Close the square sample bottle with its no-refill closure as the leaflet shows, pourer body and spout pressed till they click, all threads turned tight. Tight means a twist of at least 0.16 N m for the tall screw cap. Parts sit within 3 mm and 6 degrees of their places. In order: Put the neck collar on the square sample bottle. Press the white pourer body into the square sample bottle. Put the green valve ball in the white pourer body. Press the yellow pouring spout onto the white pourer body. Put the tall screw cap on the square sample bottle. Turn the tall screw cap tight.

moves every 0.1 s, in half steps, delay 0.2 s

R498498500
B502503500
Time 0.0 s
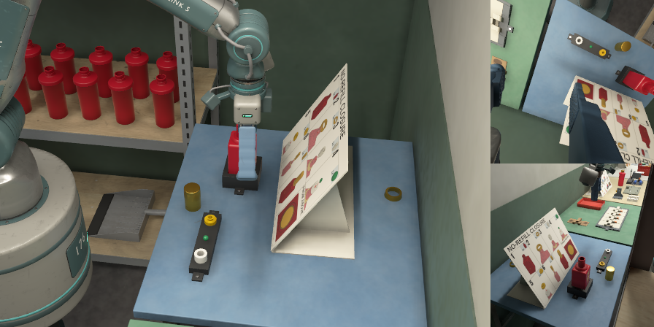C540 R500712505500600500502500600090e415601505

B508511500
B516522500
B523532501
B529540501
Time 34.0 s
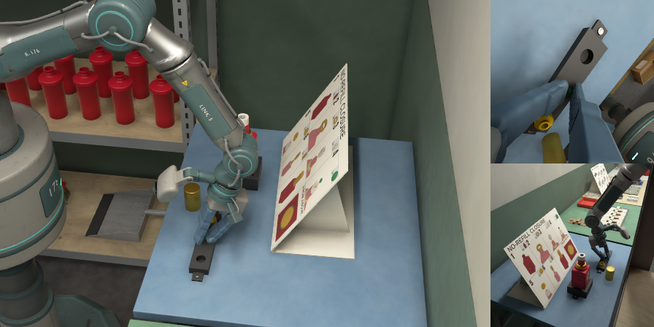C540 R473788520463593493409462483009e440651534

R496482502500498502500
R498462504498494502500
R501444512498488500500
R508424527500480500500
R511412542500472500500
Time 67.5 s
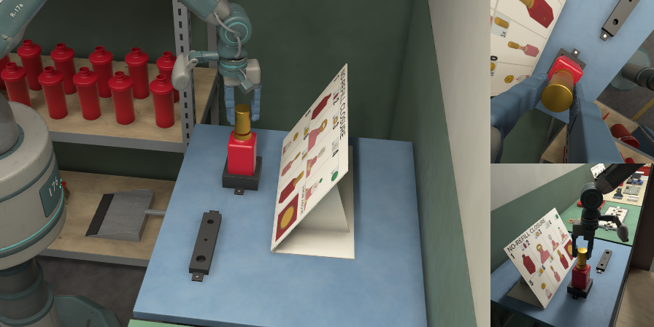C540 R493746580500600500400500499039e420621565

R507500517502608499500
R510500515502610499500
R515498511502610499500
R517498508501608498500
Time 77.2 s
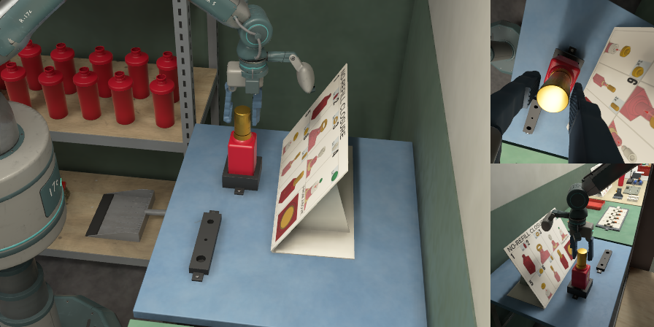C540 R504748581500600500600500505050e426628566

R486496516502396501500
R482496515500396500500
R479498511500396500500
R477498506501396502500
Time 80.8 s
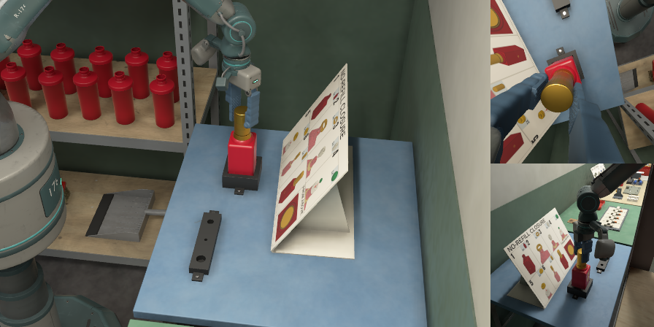C540 R495748584499600499438500578039e421623568

R516500502501612496500
R516500498500614498500
R516500495500614498500
R516500491501614498500
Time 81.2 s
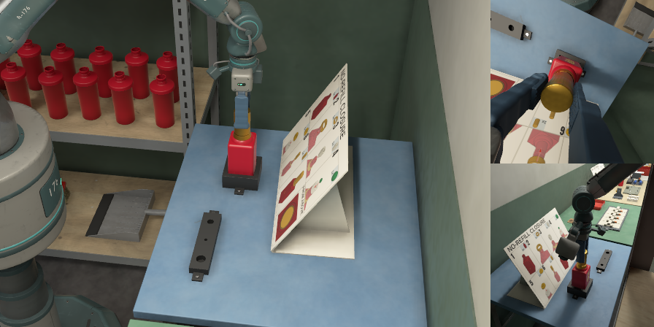C540 R499748585499600500517501598039e423626568

R513500486501614497500
R510500484500614497500
R508500483500610497500
R503500484499594497500
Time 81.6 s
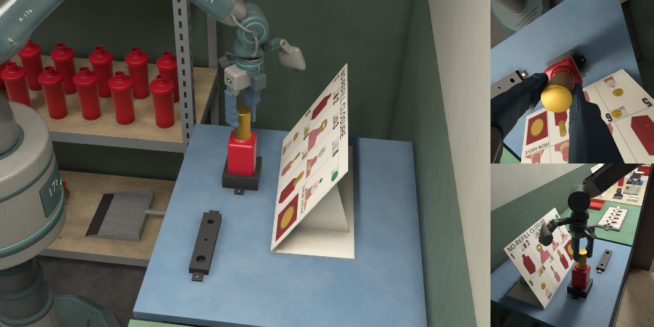C540 R502748583499600500586501551039e426628567

R501500486499578498500
R499500488500564498500
R497498490500554498500
R497498492500546498500
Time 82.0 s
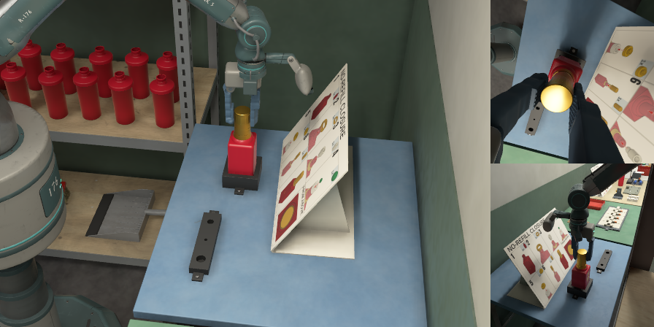C540 R503748580499600500599501488039e426628566

R498498494498538499500
R496498495499528498500
R496498495500518500500
R495498494500510500500
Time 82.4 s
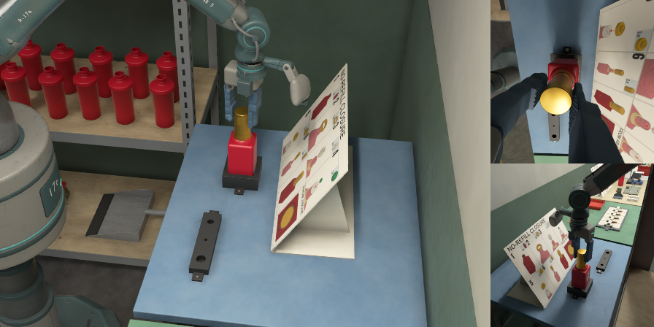C540 R503748579500600500591500458039e426628565

R495498496499506498500
hold
hold
R497498495500506500500
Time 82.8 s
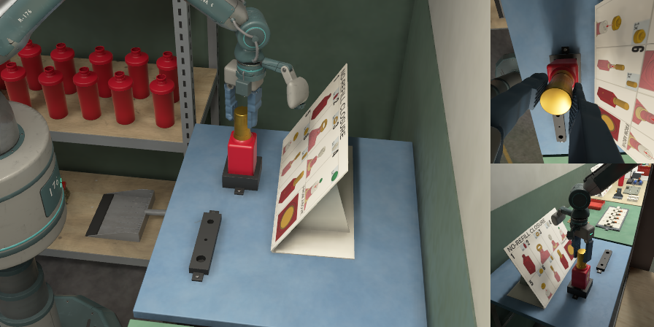C540 R503748579500600500587500452039e426627565

R497498495500510500500
R497498495499512498500
R497498495501512497500
R496498493502510499500
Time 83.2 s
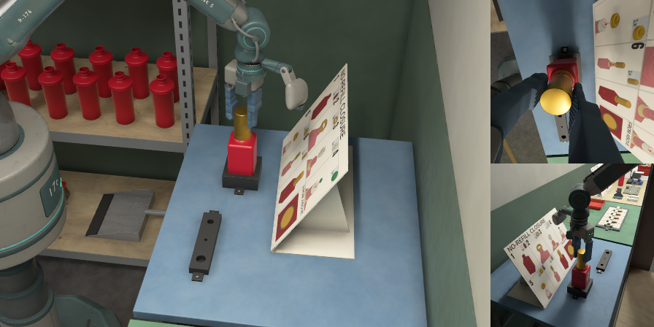C540 R503748579499600500585501447039e426628565

R496498493500508500500
R495498496499506498500
R495498496499506498500
hold
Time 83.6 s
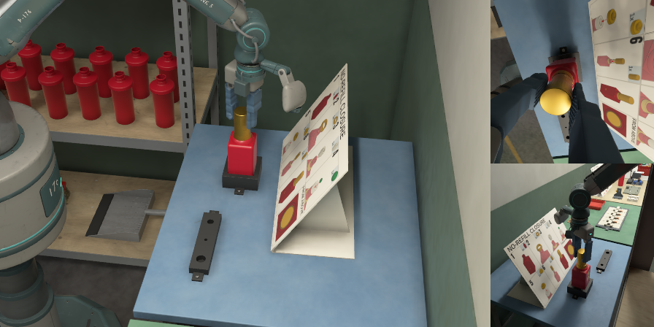C540 R503748578499600500582501442039e426627564

R496498495500504500500
hold
hold
R496498495499512498500
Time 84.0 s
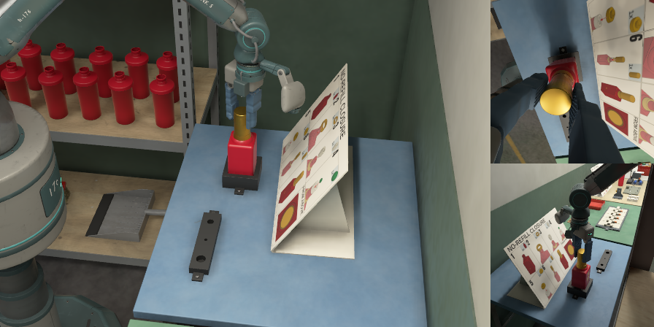C540 R502748578499600500580501440039e426627564

R495498494499522498500
R492498493500528497500
R492498494500530497500
R492498494500528500500
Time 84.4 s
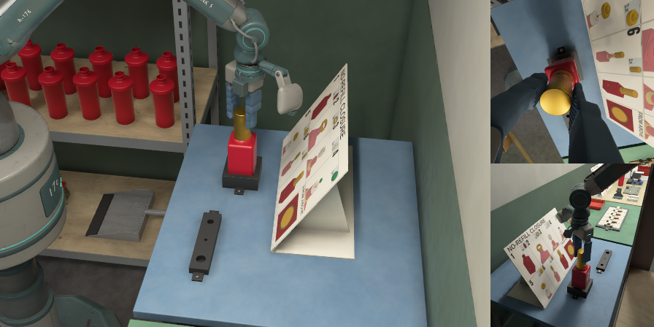C540 R502748578499600500574500432039e425627564

R494498495500522500500
R494498495500514500500
R494498495500508500500
R495498496498506499500
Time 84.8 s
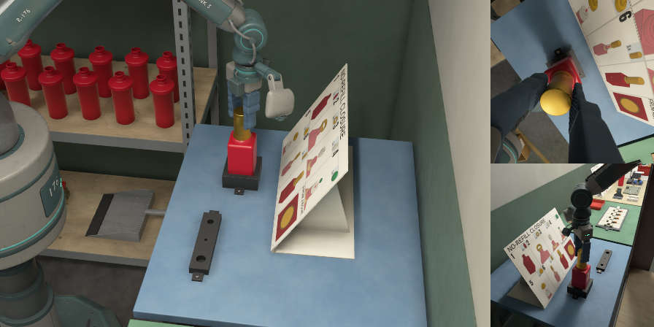C540 R502748577500600501560500420039e425626564

R495498496498504499500
hold
hold
R497498498500500500511
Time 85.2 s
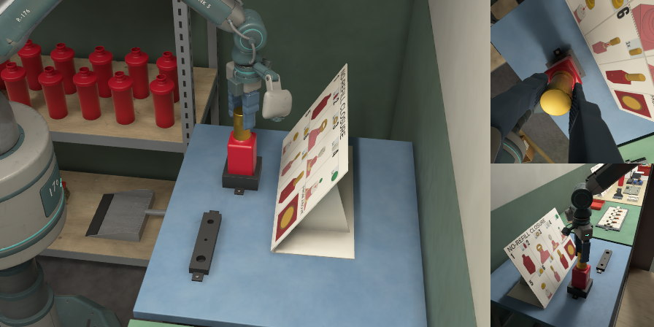C540 R501748577500600500557500418039e425626564

hold
hold
hold
R498496499
R501494496
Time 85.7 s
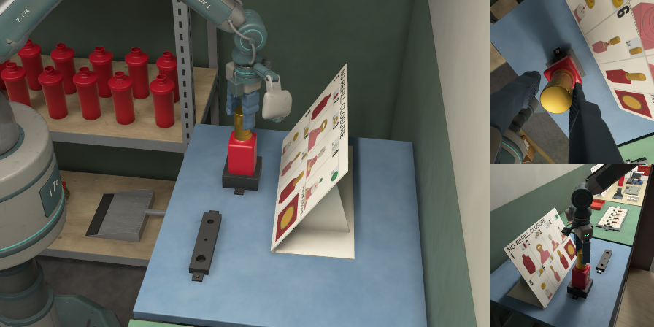C540 R501748577500600500557500418050e425626564

R502482494
R499468494
R497442498
R497412500
R497408500
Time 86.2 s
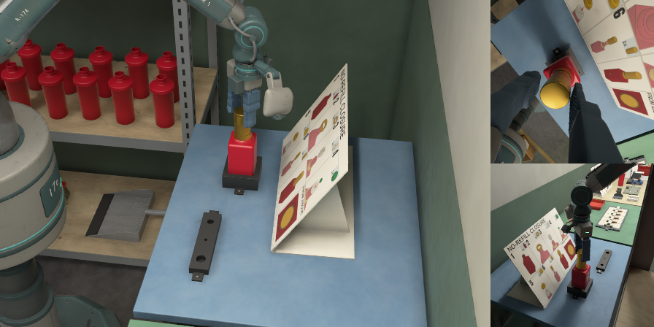C540 R502745576500600500557500418050e424625563

R497430498
R500460497
R498482499
hold
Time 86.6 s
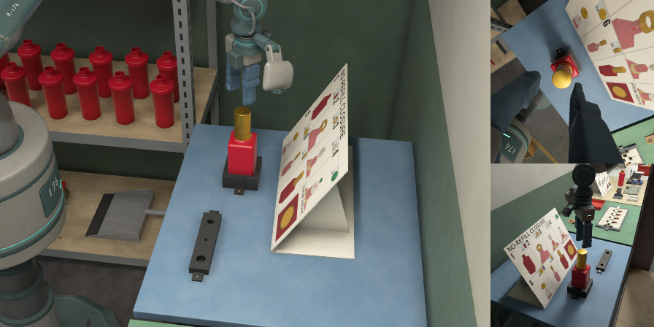C540 R502728576500600500557500418050e417619562

hold
hold
R498498499
hold
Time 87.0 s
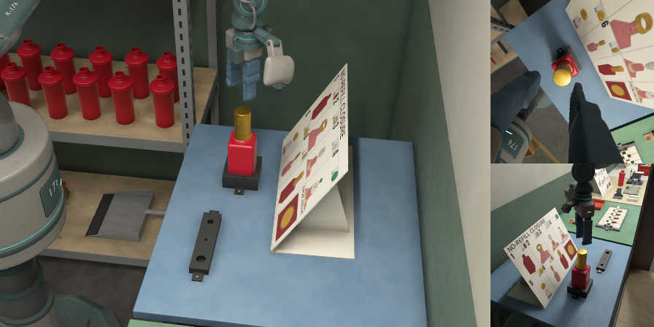C540 R502726576500600500557500418050e417618562

hold
hold
hold
hold
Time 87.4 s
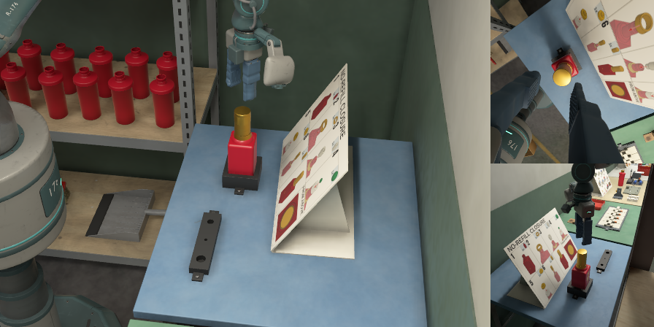C540 R502726576500600500557500418050e417618562

hold
hold
hold
hold
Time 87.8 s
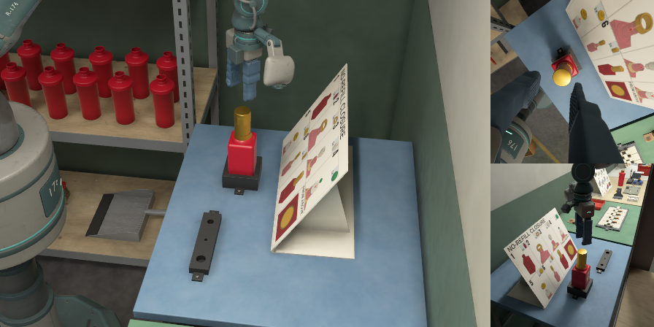C540 R502726576500600500557500418050e417618562

done
